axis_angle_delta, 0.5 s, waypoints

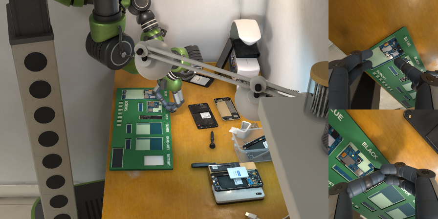R 295 -25 32, -5 5 -100, 66 -75 -7, 0, tips 0 -7 129, 12 4 129, -12 9 131. L 278 140 102, -10 -4 -99, 59 -81 -3, 39, tips 0 29 145, 12 -27 147, -12 -28 147. Base. Camera -116 -1398 1054, 23 78 -58, 96 -28 0

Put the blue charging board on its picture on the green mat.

right position: -6.8 6.1 0.0; rotation: 0.02 -0.01 -1.00 36.1; gripper: 0.0; thumb: 0.0 0.4 -0.2; index: 0.0 -0.1 0.0; middle: 0.0 -0.4 -0.2
left position: 0.0 0.0 0.0; gripper: 3.9; thumb: 0.0 0.0 0.0; index: 0.0 -0.1 0.0; middle: 0.0 0.0 0.0
base: 0.1 0.0 0.0
